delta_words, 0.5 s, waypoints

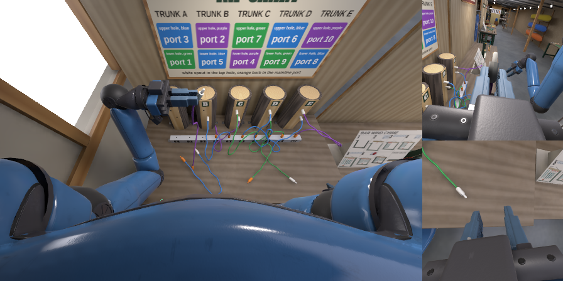R 548 643 117, 22 84 50, 91 -36 19, 36. L -50 304 303, 100 1 1, 1 0 -100, 15. Base. Head 0 62. Camera 1738, 0 88 47, 100 0 0

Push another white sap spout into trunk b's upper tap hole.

R right 0 L up 117 near 1 tipaway 0 close 15 B500500500
